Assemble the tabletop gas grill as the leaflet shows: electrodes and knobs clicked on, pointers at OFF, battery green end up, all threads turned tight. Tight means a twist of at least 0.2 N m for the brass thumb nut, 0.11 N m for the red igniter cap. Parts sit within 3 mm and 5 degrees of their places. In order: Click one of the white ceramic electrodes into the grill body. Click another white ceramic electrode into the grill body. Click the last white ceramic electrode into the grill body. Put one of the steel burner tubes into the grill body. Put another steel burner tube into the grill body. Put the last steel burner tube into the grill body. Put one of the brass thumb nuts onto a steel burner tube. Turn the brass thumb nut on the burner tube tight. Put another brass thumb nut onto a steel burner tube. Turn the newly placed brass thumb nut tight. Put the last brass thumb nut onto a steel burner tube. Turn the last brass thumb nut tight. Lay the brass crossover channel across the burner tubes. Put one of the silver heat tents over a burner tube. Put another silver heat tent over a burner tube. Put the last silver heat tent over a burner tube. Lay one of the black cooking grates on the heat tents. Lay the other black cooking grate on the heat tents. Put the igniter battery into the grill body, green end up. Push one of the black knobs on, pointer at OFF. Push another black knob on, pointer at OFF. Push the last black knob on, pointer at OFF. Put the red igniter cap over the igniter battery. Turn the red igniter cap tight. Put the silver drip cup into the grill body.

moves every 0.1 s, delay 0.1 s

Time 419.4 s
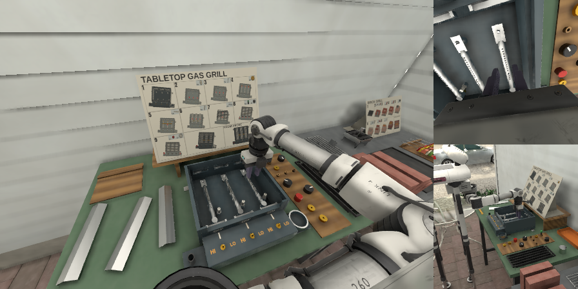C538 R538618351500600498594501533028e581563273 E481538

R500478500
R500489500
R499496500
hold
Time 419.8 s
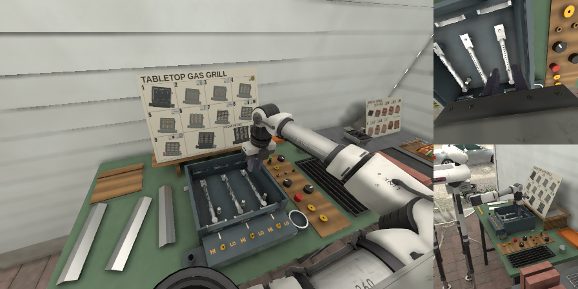C538 R538610351500600498594501533028e580558273 E481538

hold
B499499500
B493495500
B481487500
B468478500
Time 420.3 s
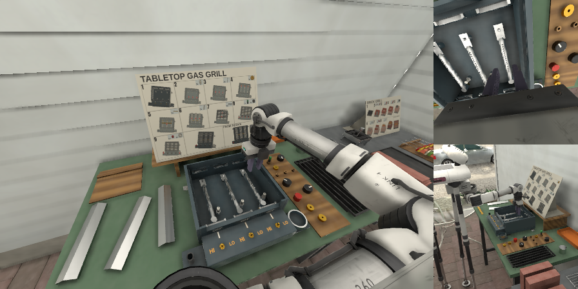C538 R538610351500600497594501533028e579558273 E481538

B459471501
B453467501
B452467501
B456469500
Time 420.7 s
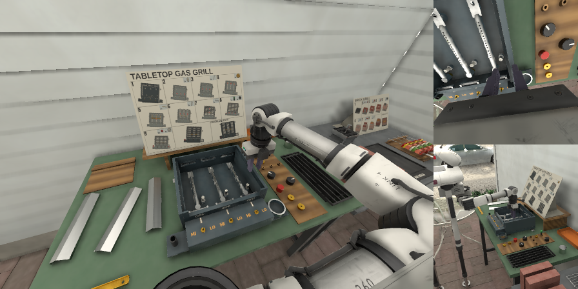C538 R538610351500600497594501533028e577558274 E481538

R500500500 B464475500
B475482500
B488492500
hold
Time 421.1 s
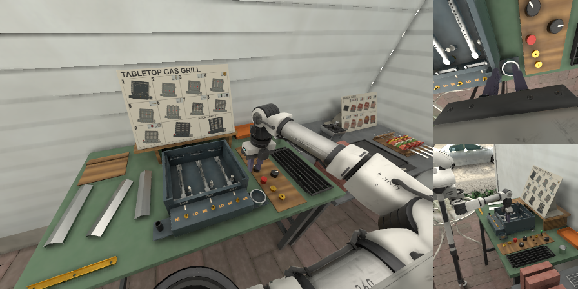C538 R537610352500600498594501533028e578558273 E481538

hold
hold
hold
hold
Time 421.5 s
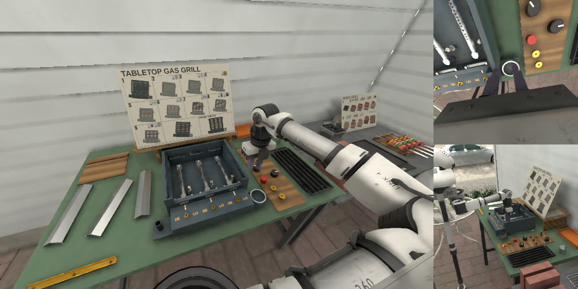C538 R538610351500600498594501533028e580558273 E481538

hold
R507502500500499500500
R516506500500497500500
R526515501500487500500
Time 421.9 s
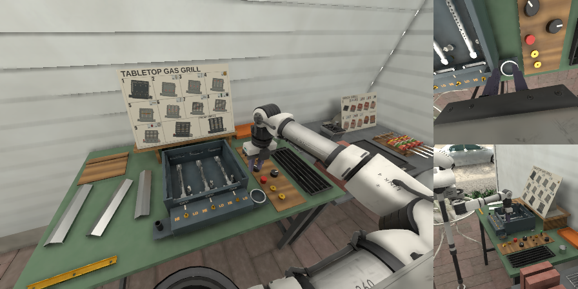C538 R540611351500600498594501534028e580558272 E481538

R533524502501475500514
R539531502501465501500
R542534501501459501500
R538536501501459500500
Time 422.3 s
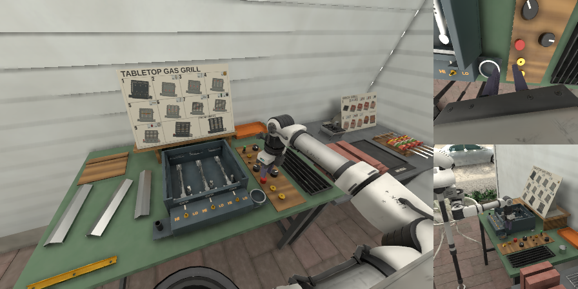C538 R554621352499600499574501567028e583566268 E481538

R531537501501463499500
R519532501500475499500
R509524501500487500500
R503513500
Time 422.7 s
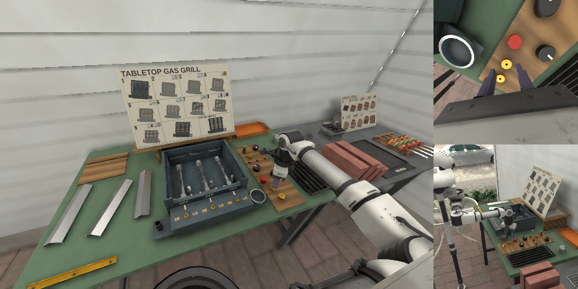C538 R565636353500600499538501593042e585576265 E481538

hold
hold
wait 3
R499499501
hold
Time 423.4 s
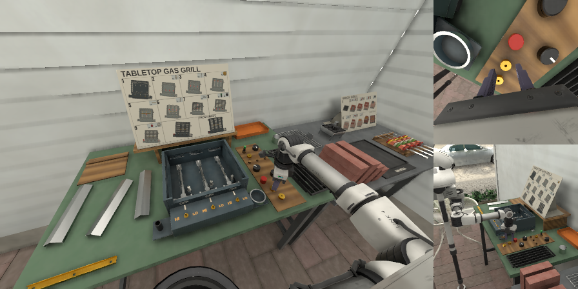C538 R565638353500600500536500593042e585577265 E481538

R500500501
hold
hold
R500507499
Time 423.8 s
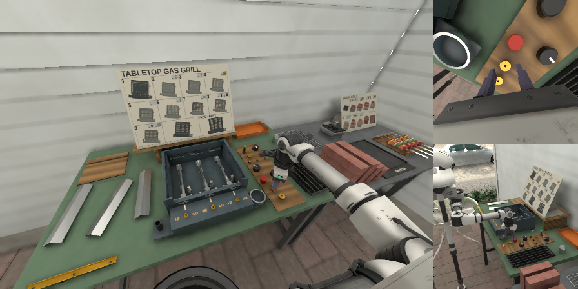C538 R565638353500600500536500593042e585577265 E481538

R500514499
R500518499501500500500
R500517500
R500511500
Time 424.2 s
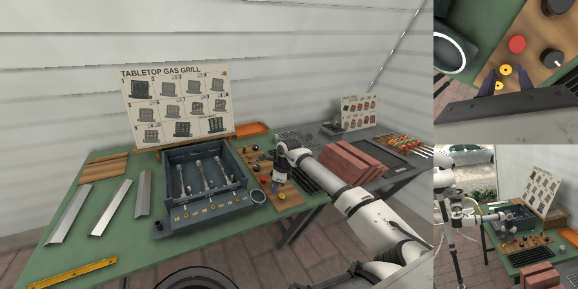C538 R565643353500600500536500593042e585580265 E481538

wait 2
R500499499500500500460
R500500500500500500460
R500500500500500500460
hold
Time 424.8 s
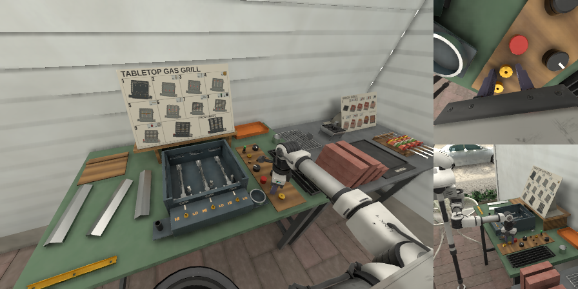C538 R565645353500600501536500593042e585581264 E481538

R500500500500500500471
hold
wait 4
R500489500
R499477501500498500500
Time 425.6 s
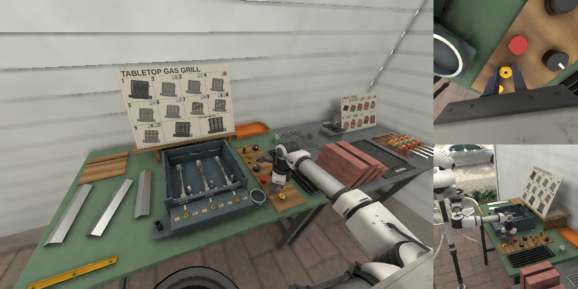C538 R565645353500600501536500593026e585581264 E481538

R494463504500492500500
R486455508499484500500
R477452514499472499500
R469457519500461500500e491483527
